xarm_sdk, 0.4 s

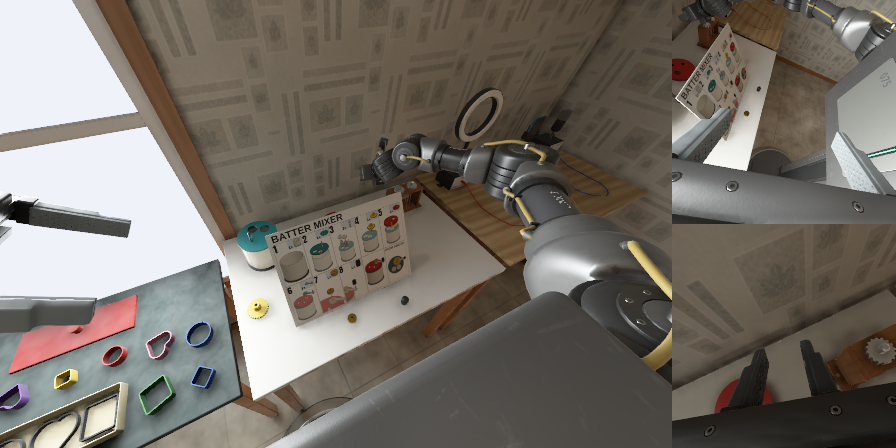R 737 -438 209, 71 -18 -69, -23 -97 1, 36. L 329 120 550, -11 -82 -56, -98 -2 21, 110. Base. Camera 123 -32 740, 62 -27 -74, -41 -91 0
right.set_servo_cartesian([736.9, -438.4, 209.1, 178.9, -46.6, -12.6])
right.set_gripper_position(278)
left.set_servo_cartesian([329.5, 120.5, 549.7, 159.5, -53.4, -72.3])
left.set_gripper_position(850)
base.move(0.0, 0.0, 0.0)

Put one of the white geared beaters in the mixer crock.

right.set_servo_cartesian([704.7, -529.0, 198.4, 179.5, -47.5, -11.4])
left.set_servo_cartesian([329.4, 120.4, 549.6, 159.5, -53.4, -72.3])
